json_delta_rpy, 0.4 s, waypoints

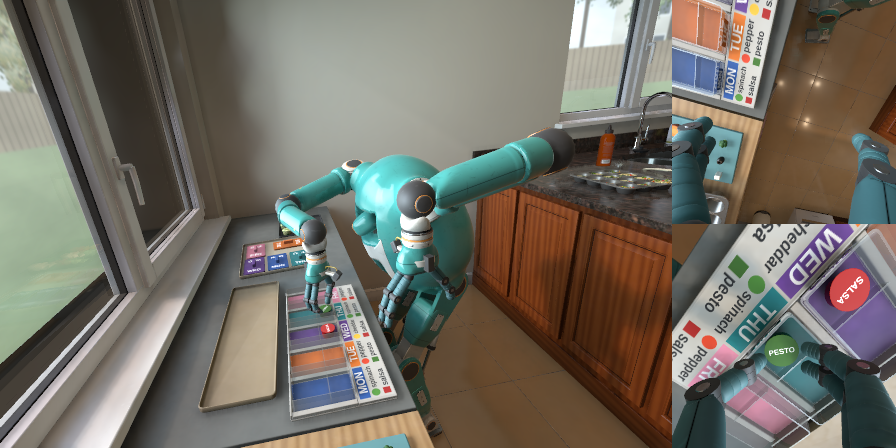R 379 159 45, 1 2 -100, 81 59 2, 37, tips 0 -28 145, 12 26 147, -12 26 146. L 252 483 192, -1 2 -100, -100 -5 1, 126, tips 0 83 141, 12 -82 142, -12 -82 142. Base. Camera 582 982 604, -29 -89 -34, -93 34 -9

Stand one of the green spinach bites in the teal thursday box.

{"right": {"position": {"x": -0.9, "y": -6.7, "z": 48.5}, "rotation": {"roll": 0.4, "pitch": -0.3, "yaw": 0.0}, "grip": 0.34, "thumb": {"thumb_x": 0.0, "thumb_y": -4.0, "thumb_z": 0.0}, "index": {"index_x": 0.0, "index_y": 5.0, "index_z": 0.0}, "middle": {"middle_x": 0.0, "middle_y": 5.0, "middle_z": 0.0}}, "left": {"position": {"x": 0.4, "y": -0.5, "z": -0.3}, "thumb": {"thumb_x": 0.0, "thumb_y": 0.5, "thumb_z": 0.5}, "index": {"index_x": 0.0, "index_y": -0.6, "index_z": -0.2}, "middle": {"middle_x": 0.0, "middle_y": -0.8, "middle_z": -0.2}}, "base": {"forward": 0.0, "left": 0.1, "turn_left": 0.0}}
